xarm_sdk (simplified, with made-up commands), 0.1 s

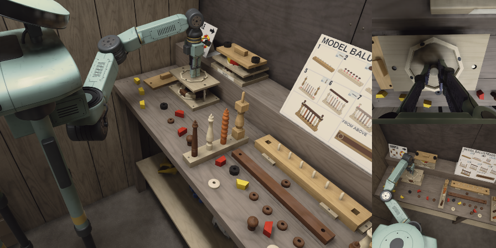R 771 208 129, 0 0 -100, -2 -100 0, 18. Base. Camera 113 -821 763, 41 68 -61, 86 -51 0
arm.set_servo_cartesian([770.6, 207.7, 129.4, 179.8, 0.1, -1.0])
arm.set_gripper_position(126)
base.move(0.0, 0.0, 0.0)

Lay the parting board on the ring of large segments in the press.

arm.set_servo_cartesian([770.6, 207.7, 123.4, 179.8, 0.0, -1.0])
arm.set_gripper_position(0)
base.move(-0.2, -0.2, 0.0)
